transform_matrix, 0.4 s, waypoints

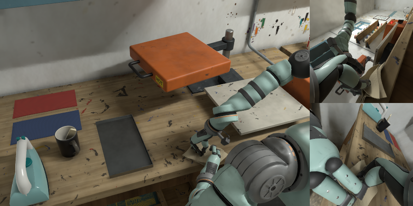R 384 166 15, -9 -15 -98, 49 85 -17, 0, tips 10 34 104, 17 38 104, 4 41 104. L 346 141 32, 81 -33 -49, -32 45 -83, 28, tips 13 -19 104, 18 -59 105, 3 -60 105. Camera -271 556 832, 75 -24 -61, -32 -95 -1
right matrix: -0.866 0.492 -0.088 0.384 0.499 0.853 -0.150 0.166 0.001 -0.174 -0.985 0.015; gripper: 0.000; thumb: 0.010 0.034 0.104; index: 0.017 0.038 0.104; middle: 0.004 0.041 0.104
left matrix: -0.499 -0.318 0.807 0.346 -0.828 0.450 -0.334 0.141 -0.257 -0.834 -0.488 0.032; gripper: 0.028; thumb: 0.013 -0.019 0.104; index: 0.018 -0.059 0.105; middle: 0.003 -0.060 0.105

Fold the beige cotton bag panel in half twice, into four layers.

right matrix: -0.866 0.491 -0.088 0.383 0.499 0.853 -0.150 0.166 0.001 -0.174 -0.985 0.015; thumb: 0.014 0.042 0.102; index: 0.017 0.035 0.102; middle: 0.004 0.039 0.104
left matrix: -0.503 -0.332 0.798 0.346 -0.837 0.420 -0.352 0.143 -0.218 -0.845 -0.488 0.030; gripper: 0.020; thumb: 0.013 -0.024 0.104; index: 0.018 -0.054 0.105; middle: 0.003 -0.055 0.105
